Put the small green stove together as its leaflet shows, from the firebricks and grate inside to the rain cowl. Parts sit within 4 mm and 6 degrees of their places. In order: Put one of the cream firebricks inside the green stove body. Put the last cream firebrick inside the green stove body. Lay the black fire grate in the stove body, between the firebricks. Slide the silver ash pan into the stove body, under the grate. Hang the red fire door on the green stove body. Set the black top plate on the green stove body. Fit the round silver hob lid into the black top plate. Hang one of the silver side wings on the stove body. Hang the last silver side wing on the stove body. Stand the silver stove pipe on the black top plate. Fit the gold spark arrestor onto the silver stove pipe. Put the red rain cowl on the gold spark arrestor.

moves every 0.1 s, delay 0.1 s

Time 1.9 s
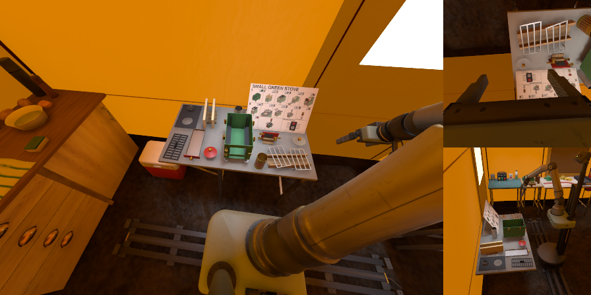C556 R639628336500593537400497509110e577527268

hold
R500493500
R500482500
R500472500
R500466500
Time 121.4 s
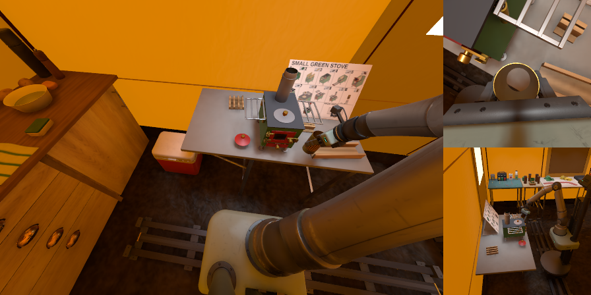C556 R606634345482590540591500542058e575525263

R500449500499507500500
R499450506499507500500
R497450512499508500500
R495452518500508500500
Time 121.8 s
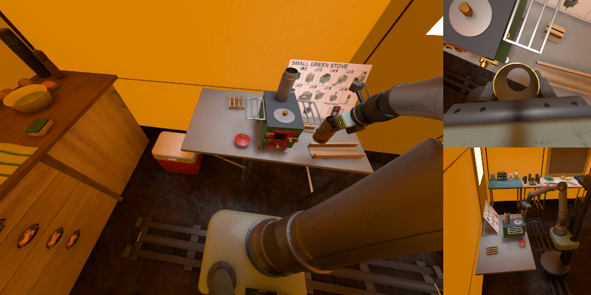C556 R606612344486591540595500532058e560521258

R494454523500509500500
R492457527500509500500
R490459531500509500500
R489463534500509500500
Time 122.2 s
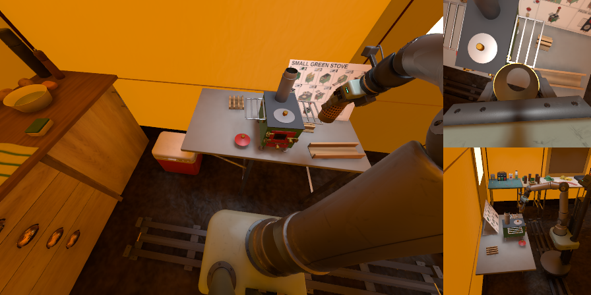C556 R603593352491591541598501520058e555520258

R487467537500509500500
R483471539501510500500
R481475541501510500500
R478479542501510500500
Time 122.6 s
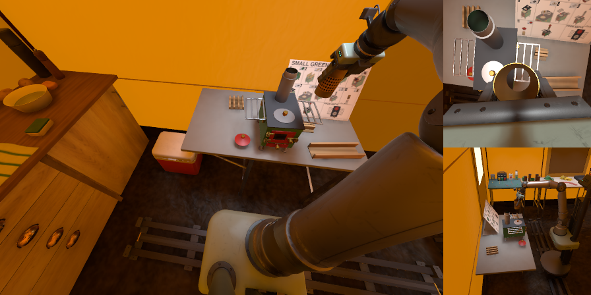C556 R597576370498591541600500504058e559521264

R475484542501510500500
R471489540501510500500
R470495536502510500500
R474501528502509500500
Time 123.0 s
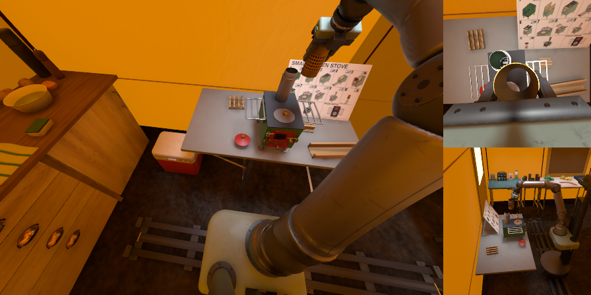C556 R586568389505591542599500488058e563525277

R481505519501506500500
R490504510
R497501503500501500500
hold
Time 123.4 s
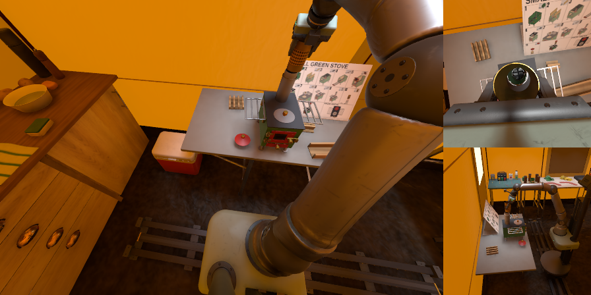C556 R577570398509590542598500479058e562528284

R500500500
R500501500
R500506504501500500500e505502502
R500511508e506503504
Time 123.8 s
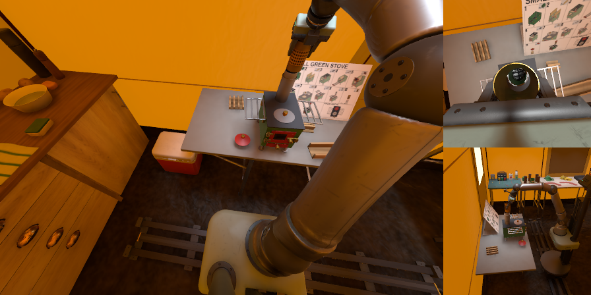C556 R577570398509590542598500479058e562528284

R501514506
R499514502
R499513500
R500512500
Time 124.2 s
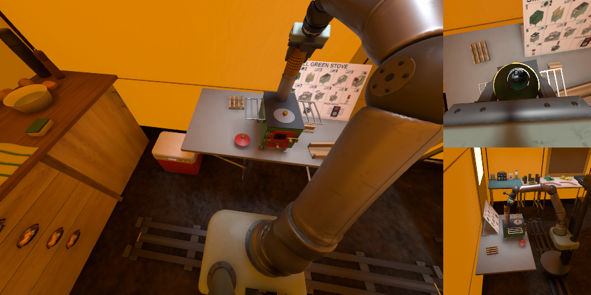C556 R577576401509590543598500478058e564529285

R500507500
hold
hold
R500501500500500500526
hold
